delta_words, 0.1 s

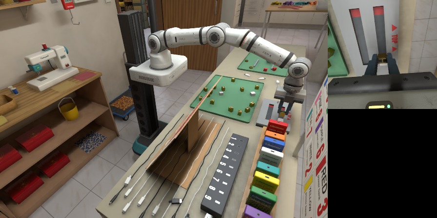R 525 579 698, 0 100 -1, 85 0 -52, 21. Base. Camera 642, -5 59 80, 100 9 0

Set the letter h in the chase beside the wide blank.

R down 7 close 6 B500500500
